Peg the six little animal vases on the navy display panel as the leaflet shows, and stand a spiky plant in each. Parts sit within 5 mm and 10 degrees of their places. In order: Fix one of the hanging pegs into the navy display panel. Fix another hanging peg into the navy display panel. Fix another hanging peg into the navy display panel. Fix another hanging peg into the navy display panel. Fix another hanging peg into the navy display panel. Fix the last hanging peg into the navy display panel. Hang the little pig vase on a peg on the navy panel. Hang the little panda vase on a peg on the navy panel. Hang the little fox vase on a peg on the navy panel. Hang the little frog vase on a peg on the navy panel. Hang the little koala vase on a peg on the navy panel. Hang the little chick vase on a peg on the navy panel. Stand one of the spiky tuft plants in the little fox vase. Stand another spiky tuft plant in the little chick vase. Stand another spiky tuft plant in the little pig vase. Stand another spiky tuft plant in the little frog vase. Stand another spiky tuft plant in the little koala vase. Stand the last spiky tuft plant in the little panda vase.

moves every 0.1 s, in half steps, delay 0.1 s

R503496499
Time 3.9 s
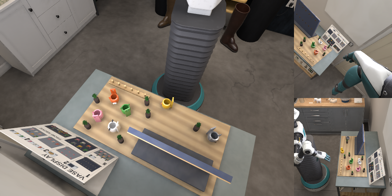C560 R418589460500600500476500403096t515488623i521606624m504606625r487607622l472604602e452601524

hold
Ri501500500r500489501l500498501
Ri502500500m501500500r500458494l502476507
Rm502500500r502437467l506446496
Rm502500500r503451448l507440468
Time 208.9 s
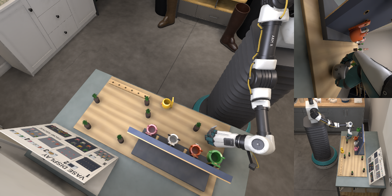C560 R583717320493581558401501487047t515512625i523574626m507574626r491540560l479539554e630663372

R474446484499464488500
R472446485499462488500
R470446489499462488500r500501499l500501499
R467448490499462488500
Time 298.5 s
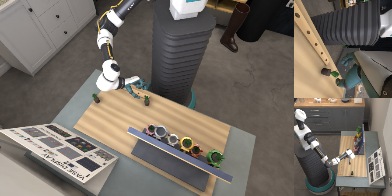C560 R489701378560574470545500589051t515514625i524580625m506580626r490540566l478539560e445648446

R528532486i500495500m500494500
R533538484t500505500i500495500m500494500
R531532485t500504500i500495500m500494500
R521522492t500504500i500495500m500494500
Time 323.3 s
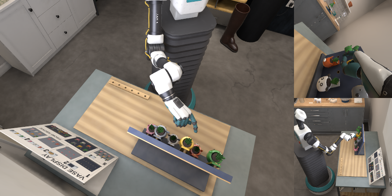C560 R534676320505589455571465439000t532578594i528610621m505540564r490537559l478538555e509673426

R507468499517522466500
R507470499519522467500
R507470499519522467500
R507470499519522467500
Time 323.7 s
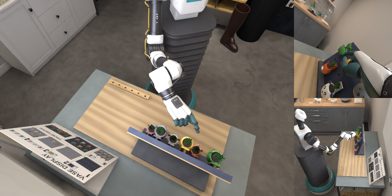C560 R536671319519591464553460425000t532578594i528610621m505540564r490537559l478538555e508672425

R505468498519524467500
R505470498520524470500
R505470498521522468500
R506470496519522467500
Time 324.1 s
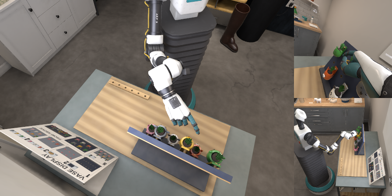C560 R537666319536589473530462413000t532578594i528610621m505540564r490537559l478538555e508670422

R504472495519522467500
R504474495519522467500
R503474497521522468500
R502474496520524470500
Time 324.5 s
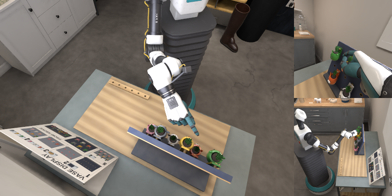C560 R539659318555581479504472404000t532578594i528610621m505540564r490537559l478538555e507669420

R502474495520524470500
R502476495519522467500
R501478494519522467500
R499478493521524468500
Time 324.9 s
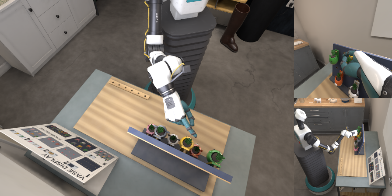C560 R539655316569569479483488402000t532578594i528610621m505540564r490537559l478538555e507667419

R497478492521524468500
R496480494520522470500
R496482494520522470500
R495482496521524468500
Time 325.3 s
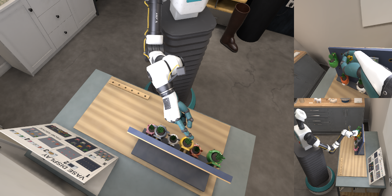C560 R539650314580555476466509406000t532578594i528610621m505540564r490537559l478538555e506666417

R494484495521524468500
R492486494518524469500
R492488494520524470500
R493490497521522468500
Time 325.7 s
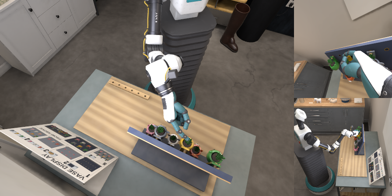C560 R537647312586540468455531416000t532578594i528610621m505540564r490537559l478538555e506666416

R490490498521522468500
R489492500521524468500
R489492500520524470500
R491496500520522470500
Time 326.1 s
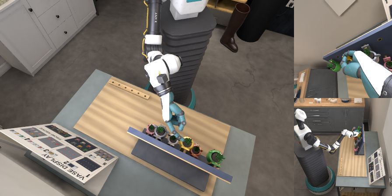C560 R535646310588524459452554431000t532578594i528610621m505540564r490537559l478538555e505666416

R493500501523522469500
R495504502523522469500
R497504501523522469500
R497506501523520469500
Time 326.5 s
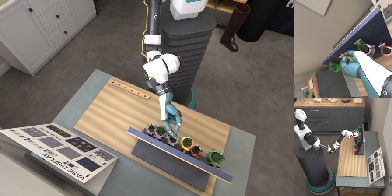C560 R533646310584512447457574449000t532578594i528610621m505540564r490537559l478538555e504666417

R499506502520520470500
R505506498517516477500
R513502495512512483500
hold
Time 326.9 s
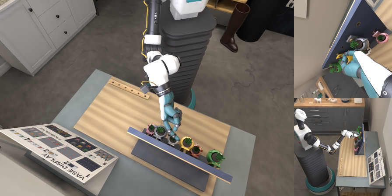C560 R533647309579505439467587464000t532578594i528610621m505540564r490537559l478538555e504666417

hold
R503496503500500500500
hold
R502496501
R500496489
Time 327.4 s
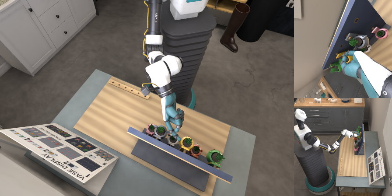C560 R534648308577503437469589467000t532578594i528610621m505540564r490537559l478538555e506666417

R500494480
R503496479
R507498485
R510498493500500500500
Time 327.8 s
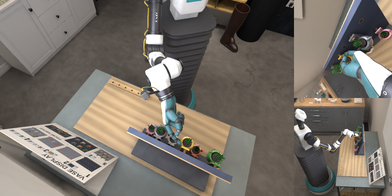C560 R534648303577503437469589467000t532578594i528610621m505540564r490537559l478538555e507663414

R512498499
R508498501
hold
R504494506i500499501
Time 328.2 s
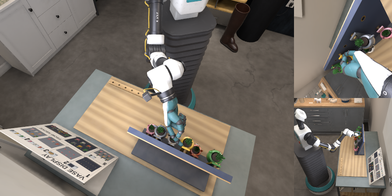C560 R535648303577504437469589467000t532578594i528610621m505540564r490537559l478538555e508663413

R504494511
R509496513i501499501
R516496514
R517496506
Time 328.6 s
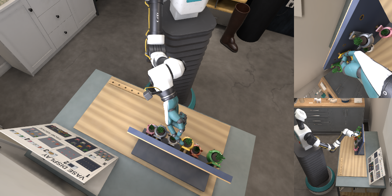C560 R537648305577504437469589467000t532578594i529609622m505540564r490537559l478538555e510664414

R517496497i500500499
R513496495
R509498495
R502498496
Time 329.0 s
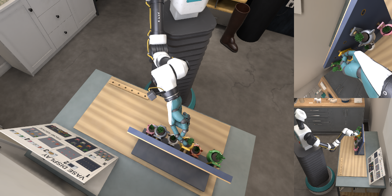C560 R539648304577504437469589467000t532578594i529609621m505540564r490537559l478538555e512663414

R498498495
R494498493i499499501
R495500491
R497500492
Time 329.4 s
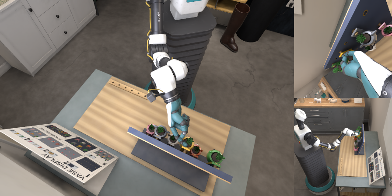C560 R538648302577504437469589467000t532578594i527605623m505540564r490537559l478538555e511662413

Ri502505499
R502500496
hold
R501502498i503509496
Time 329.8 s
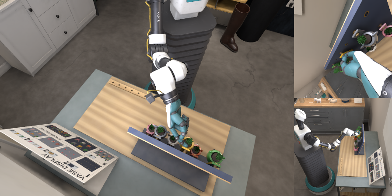C560 R538648301577504437469589467000t532578594i527604624m505540564r490537559l478538555e511662412

Ri503510496
R502500501i503511495
R504500506i503510496
Ri503511496
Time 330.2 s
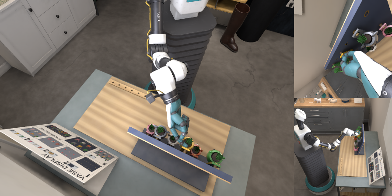C560 R538648302577503437469589467000t532578594i528605623m505540564r490537559l478538555e511662412

R501502503i503510496
Ri502511496
Ri502512495
hold
R503500503i502512495
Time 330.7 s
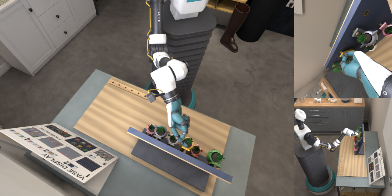C560 R539647302578503437469589467000t532578594i529607622m505540564r490537559l478538555e511662413

R506496507i501513494
R503498503
R496502498
R494504493
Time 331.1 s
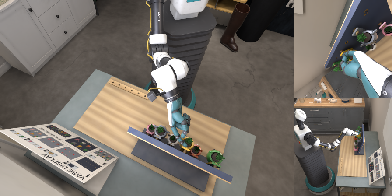C560 R539647302577503437469589467000t532578594i529611621m505540564r490537559l478538555e512662412

R493506490i501509496
Ri502509496
hold
Ri504510496
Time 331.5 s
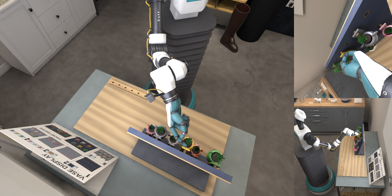C560 R538647302577503437469589467000t532578594i527609621m505540564r490537559l478538555e511662412

Ri505511495
R501504498
R504504502i506511495
Ri506511495
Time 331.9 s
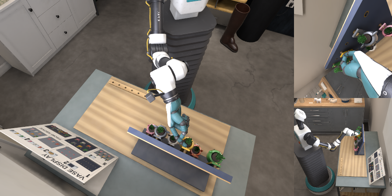C560 R538647302577503437469589467000t532578594i527609622m505540564r490537559l478538555e511662412

hold
hold
hold
R501500503
R504496506i504510495
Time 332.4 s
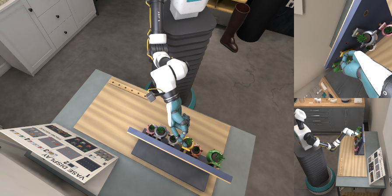C560 R538647302577503437469589467000t532578594i529610621m505540564r490537559l478538555e511662412

R507496508i502507496
R507496510
R507500510i500503498
R506502507i498494503
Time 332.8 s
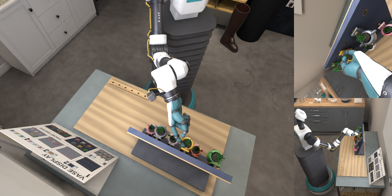C560 R539647303577504437469589467000t532578594i532620616m505540564r490537559l478538555e512663413

R505502502i497491504
Ri497491504
hold
Ri500498501
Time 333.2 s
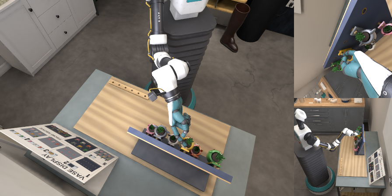C560 R540648303577504437469589467000t532578594i529612620m505540564r490537559l478538555e512663414

Ri500498501
hold
R504496502i500498501
Ri500498501
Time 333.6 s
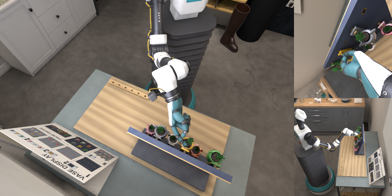C560 R539648303577504437469589467000t532578594i529611621m505540564r490537559l478538555e512663414

Ri500499500
hold
R501496503
R500496500i500501500
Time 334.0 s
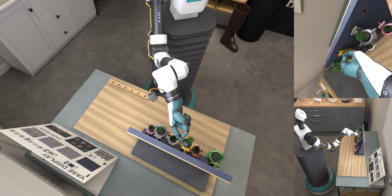C560 R540648303577503437469589467000t532578594i529609621m505540564r490537559l478538555e513663414

hold
R500498500i500500501
R500498500i500501500
hold
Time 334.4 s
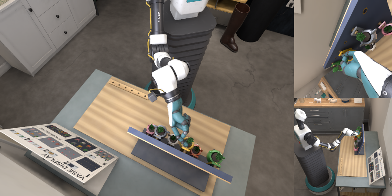C560 R539648303577504437469589467000t532578594i528608622m505540564r490537559l478538555e512663413

R501496498i501502499
R499498497
Ri502503499
Ri503504498
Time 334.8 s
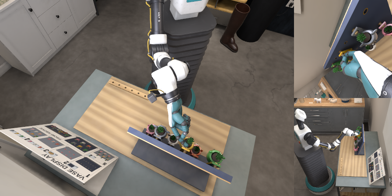C560 R539648302577504437469589467000t532578594i527607622m505540564r490537559l478538555e512663413

R499496497
Ri504505498
R499498497
hold
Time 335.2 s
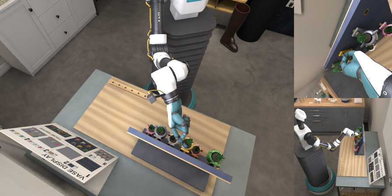C560 R539648301577504437469589467000t532578594i529610621m505540564r490537559l478538555e512662412

R500496500
hold
hold
R502498501
hold
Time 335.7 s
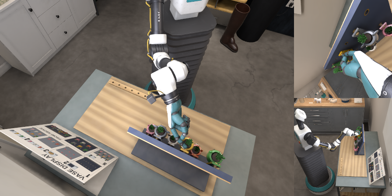C560 R539648301577504437469589467000t532578594i529610621m505540564r490537559l478538555e512662412

hold
Ri502503498
hold
R503496503
R504494506i502502499
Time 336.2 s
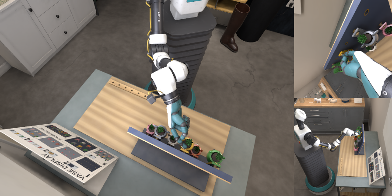C560 R539649301577504437469589467000t532578594i529610621m505540564r490537559l478538555e512662412

hold
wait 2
Ri500501500
R500496504
R489496515
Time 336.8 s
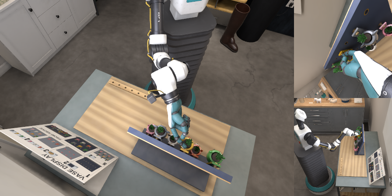C560 R539648302577503437469589467000t532578594i530611620m505540564r490537559l478538555e512663413

R479496528i500500501
R478490549i499498501
R481488566499498502500
R476494582498498504500
